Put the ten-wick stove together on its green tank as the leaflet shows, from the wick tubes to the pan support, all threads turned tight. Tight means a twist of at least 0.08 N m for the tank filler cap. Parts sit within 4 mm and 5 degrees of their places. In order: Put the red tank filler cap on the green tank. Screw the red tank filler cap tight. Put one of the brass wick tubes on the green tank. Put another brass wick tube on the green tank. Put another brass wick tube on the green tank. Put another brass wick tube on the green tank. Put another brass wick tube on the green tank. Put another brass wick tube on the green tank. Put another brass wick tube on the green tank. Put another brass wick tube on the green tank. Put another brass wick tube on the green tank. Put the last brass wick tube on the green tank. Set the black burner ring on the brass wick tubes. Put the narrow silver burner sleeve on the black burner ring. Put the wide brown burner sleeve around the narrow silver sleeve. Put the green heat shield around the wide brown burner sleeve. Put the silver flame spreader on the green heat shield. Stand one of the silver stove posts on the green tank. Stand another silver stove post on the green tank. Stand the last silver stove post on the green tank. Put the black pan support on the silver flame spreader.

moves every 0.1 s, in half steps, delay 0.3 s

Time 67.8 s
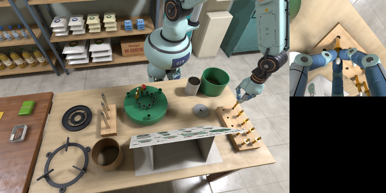C552 R623658366500600500540500408004t500490646i509505646m491505646e589530412

R396488499500518500500
R396492499500518502500
R392490501500518502500
R394490501500518502500
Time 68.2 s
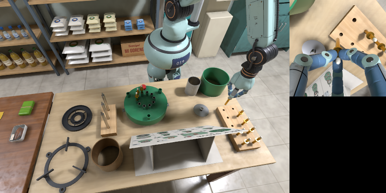C552 R606651366500600500531499405004t500490646i509505646m491505646e578521415

R394490499500518502500
R396492499500516502500
R396492499500518502500
R394490499500518502500
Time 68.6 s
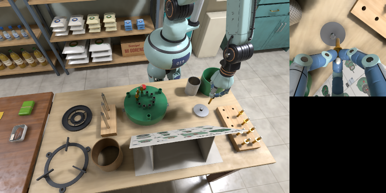C552 R582649366500600500517500401004t500490646i509505646m491505646e566516415

R394490499500518502500
R394492501500518502500
R396492501500518502500
R392490499500518500500
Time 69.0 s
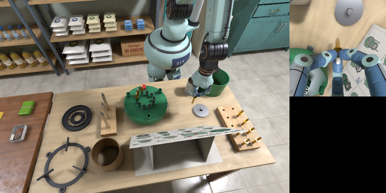C552 R559647366500600500504500400004t500490646i509505646m491505646e555513416

R394490497500516500500
R394490499500516502500
R394492499500518502500
R396492499500518502500
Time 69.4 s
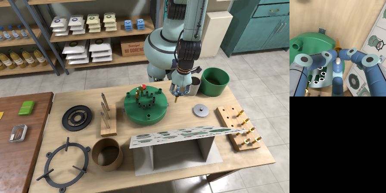C552 R536645366501600500490500400004t500490646i509505646m491505646e544512417

R396494499500518502500
R396498499500518502500
R402504500500516502500
R429514499500512502500
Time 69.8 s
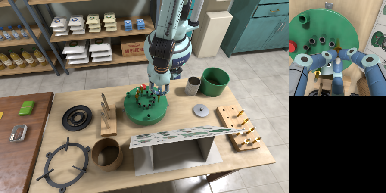C552 R513643366501600500478500403004t500490646i509505646m491505646e533513417

R457520500500508502500
R482514499
R494506499
hold
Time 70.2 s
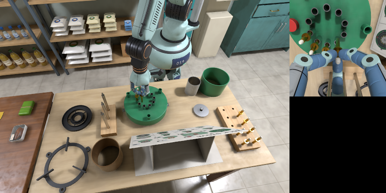C552 R492644366501600500466500406004t500490646i509505646m491505646e523516416

hold
hold
R502502500
R502506498
R500508498
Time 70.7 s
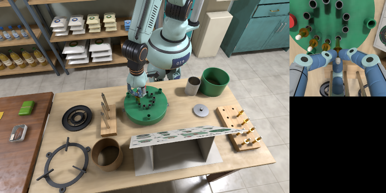C552 R490646366500600500465500406004t500490646i509505646m491505646e521518414

R500510500
R500510500
R500510500
R500510500
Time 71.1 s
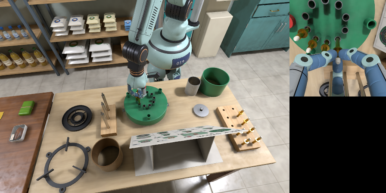C552 R490647366500600500465500406004t500490646i509505646m491505646e521518414

R500510500
R500510500
R500508500498500500500
R500510500
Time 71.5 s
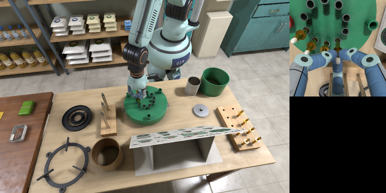C552 R490650366500600500465500406004t500490646i509505646m491505646e520519413

R500510500
R500510500
R500510500
R500510500
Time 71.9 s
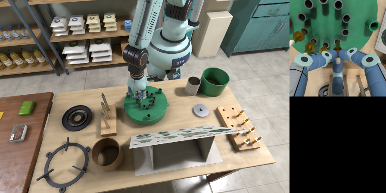C552 R490652366500600499465499406004t500490646i509505646m491505646e520520412

R500508500
R500504500
hold
hold
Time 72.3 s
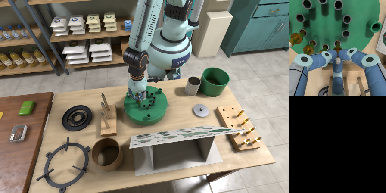C552 R490654366500600499465499406004t500490646i509505646m491505646e519522410

Rt500507496i491494494m509495494
Rt500501500i499500500m501500500
Rt500498500i502501500m498501500
R500496500t500496500i503502500m497502500
R500472500t500491500i507504500m493504500
R502446500t500491500i507504500m493504500
R514442497
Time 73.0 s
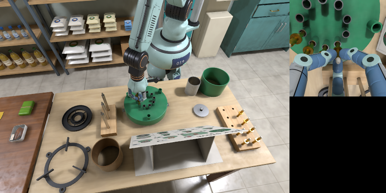C552 R490654366500600499465499406007t500489646i510506646m490506646e519522410

R529452493500496500500
R558470481502492500500t500500501
R583486475502490500500t500500501
R598498470500488500500
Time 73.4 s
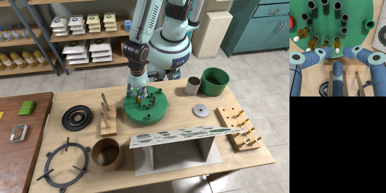C552 R491645366500600499465499406024t500480646i517510646m483510646e522517415

R602504469500488498500
R602508469500488498500
R600510469500488498500
R604510469500488498500
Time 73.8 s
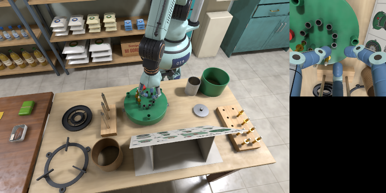C552 R507641360499600500472499404026t500479647i518510646m482510646e531514415

R600508469500488498500
R600508467500488500500
R600510469500488500500
R604510469500488498500
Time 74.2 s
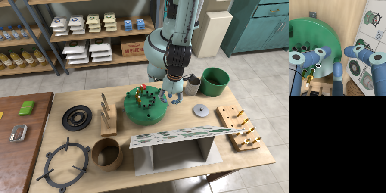C552 R530643354500600500481500402026t500479647i518510646m482510646e541516412

R602510469500488498500
R600508467500486498500
R602508467500486498500
R602508469500488498500
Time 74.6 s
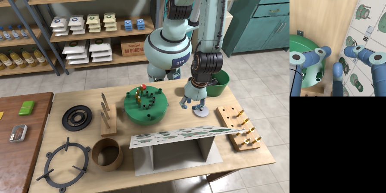C552 R553645347499600500490500400026t500479647i518510646m482510646e552520408

R602510469500488498500
R602510469500488498500
R600510469500488500500
R602512469500488500500
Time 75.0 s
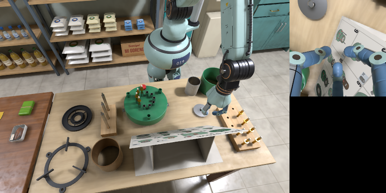C552 R575647340500600500500500400026t500479647i518510646m482510646e563526403

R600518469498488498500
R594530471498488498500
R581538475500490498500
R556546482500492498500
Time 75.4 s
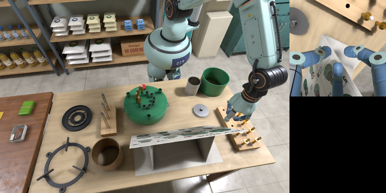C552 R597649333499600501509501400026t500479647i518510646m482510646e574535399

R529544491
R511526496
hold
hold
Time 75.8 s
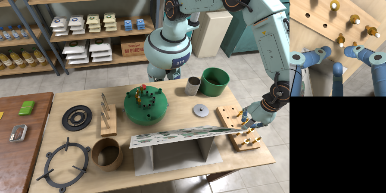C552 R615657327499600501517501401026t500479647i518510646m482510646e583549395

R498500500
R498504500t500506500i496498501m503498501
R496518501
R496532501t500506500i496498500m504498500
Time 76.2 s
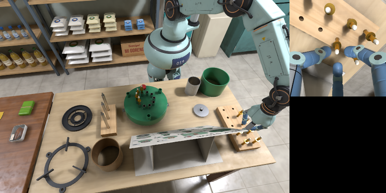C552 R616660327500600500517500401026t500479647i518510646m482510646e584551394

R498534498t500506500i495497500m505497500
R498528498t500506500i495497500m505497500
R498516500t500506500i495497500m505497500
Rt500506499i494497499m505497499
